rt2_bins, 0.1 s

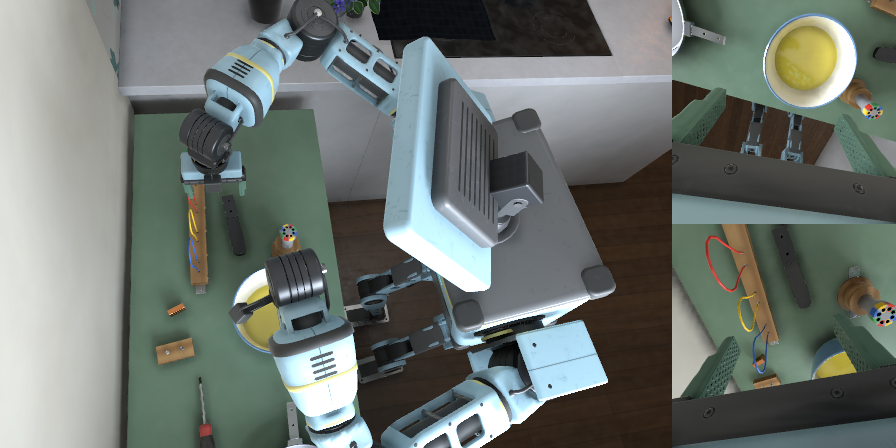R 521 -242 1068, 1 0 -100, -100 9 -1, 95. L 428 57 1141, 0 0 -100, 0 -100 0, 110. Base. Camera 503 243 1987, -22 -36 -91, -96 22 14

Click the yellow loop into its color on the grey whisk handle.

0 138 128 122 128 128 126 129 128 128 128 128 128 128 0 128 128 128
